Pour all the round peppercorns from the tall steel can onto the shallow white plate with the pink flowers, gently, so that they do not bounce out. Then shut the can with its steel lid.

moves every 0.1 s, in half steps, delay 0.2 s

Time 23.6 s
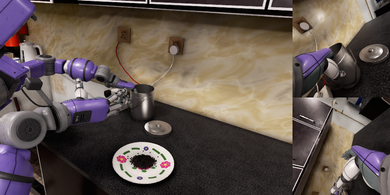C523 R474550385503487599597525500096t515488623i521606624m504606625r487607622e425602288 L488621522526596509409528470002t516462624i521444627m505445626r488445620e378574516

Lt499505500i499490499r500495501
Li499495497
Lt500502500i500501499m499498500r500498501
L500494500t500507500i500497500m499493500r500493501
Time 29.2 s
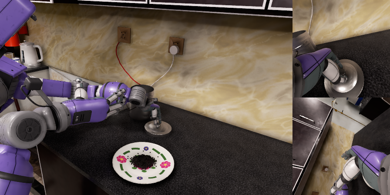C523 R474550384503487599597525500096t515488623i521606624m504606625r487607622e425602288 L524638493532594488465500406017t516476625i515431626m506457574r490460566e425596489

Lt499495500i500507500
Lt499500499i500509499
Li501509499
Lt500493498i501507498
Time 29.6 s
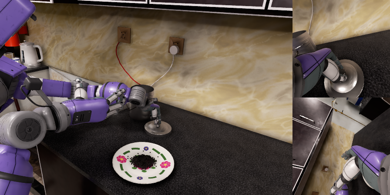C523 R474550384503487599597525500096t515488623i521606624m504606625r487607622e425602288 L524638493532594488465500406011t516472625i515437627m506457574r490460566e425596489

Lt501484497i502509497m500500497r500500498
Lt502478495i502513495r500500497
Lt501481495i502515495m500500497r500500497
Lt501483495i502516494m500500497r500500497
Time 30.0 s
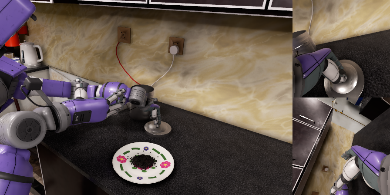C523 R474550384503487599597525500096t515488623i521606624m504606625r487607622e425602288 L524638493532594488465500406009t515472625i516440626m506457573r490460565e425596489

Lm500500497r500500497
hold
L498496499m500500497r500500497
L498482499
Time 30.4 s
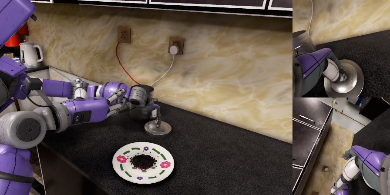C523 R474550384503487599597525500096t515488623i521606624m504606625r487607622e425602288 L525638493532594488465500406009t515471625i515439626m506456569r490460561e425596489

L503454497m500500497r500499497
L503428497e508466506
L503408497m500500497r500499498
L501396498
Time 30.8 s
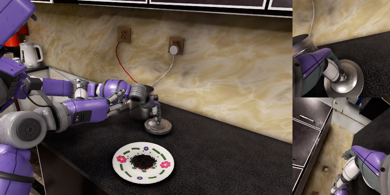C523 R474550385503487599597525500096t515488623i521606624m504606625r487607622e425602288 L525632492532594488465500406009t515471624i515439626m506456566r490459558e426595490

L499396502
L495394509m500499498r500499499
L485398524
L477404541e488452521
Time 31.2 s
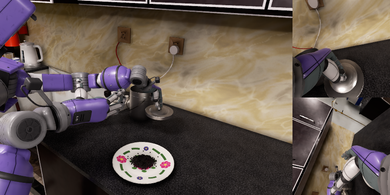C523 R474550385503487599597525501096t515488623i521606624m504606625r487607622e425602288 L525611492532594488465500406009t515471624i515439626m506456564r490459557e428586491

L466422557
L459440572
L452460584
L448478592
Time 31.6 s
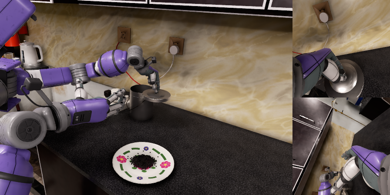C523 R474550384503487599597525501096t515488623i521606624m504606625r487607622e425602288 L519592502532594488465500406009t515471624i515439626m506455562r490458556e426577494

L448496592
L450508586
L455516577
L463522561
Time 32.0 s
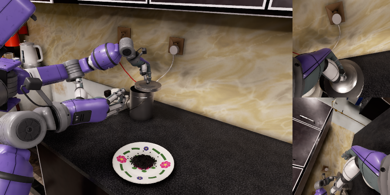C523 R474550385503487599597525501096t515488623i521606624m504606625r487607622e425602288 L508589520532594488464500407009t515471624i515439626m506455562r490458556e416576502

L477522541
L487518523
L495510509
hold
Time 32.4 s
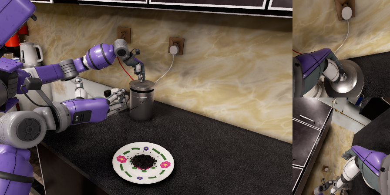C523 R474550385503487599597525500096t515488623i521606624m504606625r487607622e425602288 L501593531532594488464500407009t515471624i515439626m506455562r490458556e408577508

Lt503484496r500499500
hold
hold
hold
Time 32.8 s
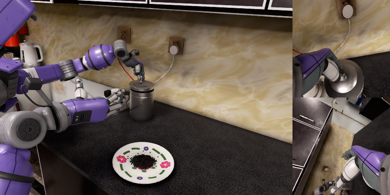C523 R474550385503487599597525500096t515488623i521606624m504606625r487607622e425602288 L501594532532594488465500406009t516471625i515439626m506455562r490457556e406577508

L501502498
L504506498
L506510499
L504512501
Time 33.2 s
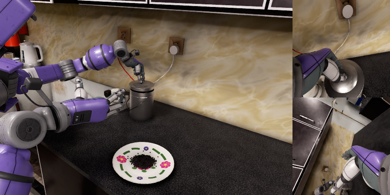C523 R474550385503487599597525500096t515488623i521606624m504606625r487607622e425602288 L501594532532594488465500406009t516471625i515439626m506455562r490457556e407577508

L503512500e493498502
L500512500
L499510502t501484495
L500512500
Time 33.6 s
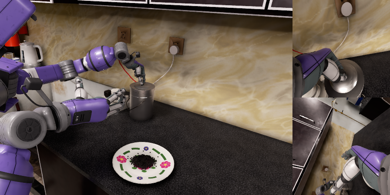C523 R474550385503487599597525500096t515488623i521606624m504606625r487607622e425602288 L502596532532594488465500406009t516471625i515439626m506455562r490457556e407578508

L501512498
L501510498
L500508500
hold
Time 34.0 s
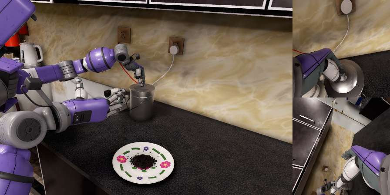C523 R474550385503487599597525500096t515488623i521606624m504606625r487607622e425602288 L502599532532594488465500406009t516471625i515439626m506455562r490457556e406578508

L500502500
hold
hold
L500502500
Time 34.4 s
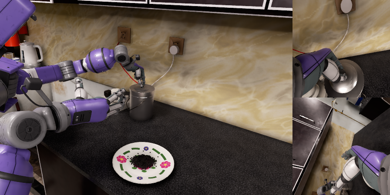C523 R474550385503487599597525500096t515488623i521606624m504606625r487607622e425602288 L502599532532594488465500406009t516472625i515440626m506455562r490457556e406578508

L500508500
L500514500
L500520500
L500526500
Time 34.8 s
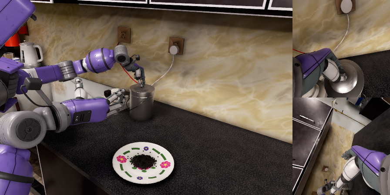C523 R474550384503487599597525500096t515488623i521606624m504606625r487607622e425602288 L502599532532594488465500406009t516472625i515440626m506455562r490457556e405578508

L502530501
L502534501
L502540501
L502540501499500504500
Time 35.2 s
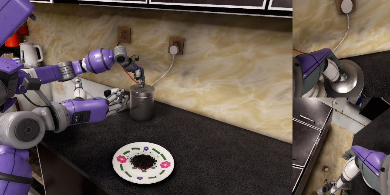C523 R473550384503487599597524501096t515488623i521606624m504606625r487607622e424602288 L502600532534593488464501407009t516472624i515440626m506455562r490457556e405579509

hold
L503542500
hold
hold
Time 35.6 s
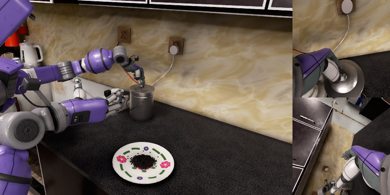C523 R473550384503487599597524501096t515488623i521606624m504606625r487607622e424602288 L502600532534593488464501407010t517472624i516440626m506455562r490457556e404579509

L503510503499500504500t500490498i502510497
L504516501t500498500i500502500
L503512500499500504500t500501500i500499500
L501506498t500501500i499498500
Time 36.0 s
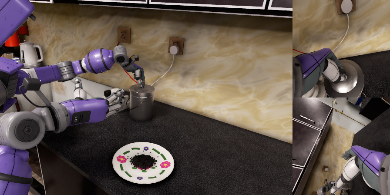C523 R474550384503487599597525500096t515488623i521606624m504606625r487607622e424602288 L502600532533594488464500407010t517472624i516440626m506455562r490457556e405579509

L502504501t500502500i499498500
Lt500503500i499497500
L500498500t500507500i500489500m500501503r500501503
L498492499t499514499i500481499m500501504r500501505
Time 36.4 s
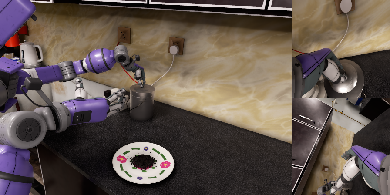C523 R474550384503487599597525500096t515488623i521606624m504606625r487607622e425602288 L502600532532594487464500407012t517474625i515438626m506455562r490457556e406579508

L497476497t499511500i500483499m500503506r500501505
L494458495500500497500t499504500i500493500m500501507r500501505
L483442489501502496500i499500500m500500506r500501505
L470434483501502496500m500499505r500501504
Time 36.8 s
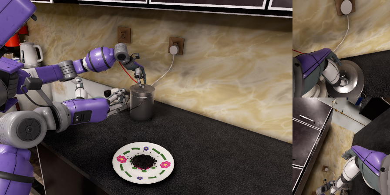C523 R474550385503487599597525500096t515488623i521606624m504606625r487607622e425602288 L502596532532594487464500407032t516486624i515420625m506458568r490458561e406578508

L457434477501502496500i500502500
L449438474501502496500r500501501
L458458476
L470472483498502499500
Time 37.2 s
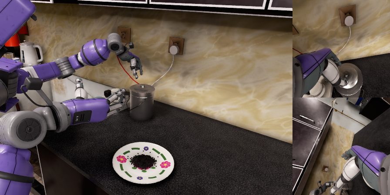C523 R474550385503487599597525501096t515488623i521606624m504606625r487607622e425602288 L495583528535593488463502407030t515485624i515422625m506457574r490459565e402575510

L486488491
hold
hold
hold
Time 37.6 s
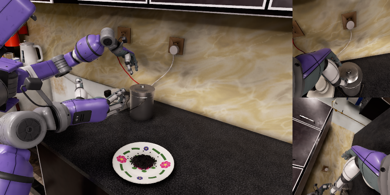C523 R474550385503487599597525500096t515488623i521606624m504606625r487607622e425602288 L489578524536592487462502408030t515485624i515423625m506457574r490460566e398573512

hold
hold
hold
hold
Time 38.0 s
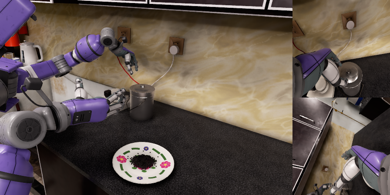C523 R474550385503487599597525500096t515488623i521606624m504606625r487607622e425602288 L489578524536592487462502408030t515485624i515423625m506457574r490460566e398573512

hold
hold
hold
hold
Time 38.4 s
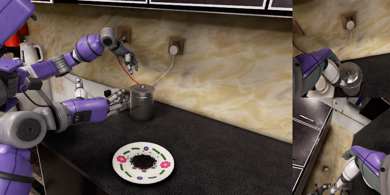C523 R474550385503487599597525500096t515488623i521606624m504606625r487607622e425602288 L489578524536592487462502408030t515485624i515423625m506457574r490460566e398573512

hold
hold
hold
hold
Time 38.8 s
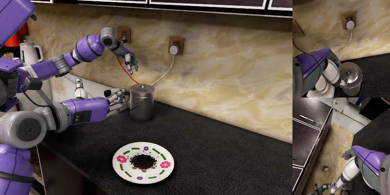C523 R474550385503487599597525500096t515488623i521606624m504606625r487607622e425602288 L489578524536592487462502408030t515485624i515423625m506457574r490460566e398573512

hold
hold
hold
hold
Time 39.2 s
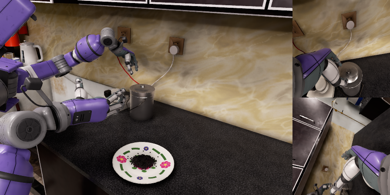C523 R474550385503487599597525500096t515488623i521606624m504606625r487607622e425602288 L489578524536592487462502408030t515485624i515423625m506457574r490460566e398573512

done
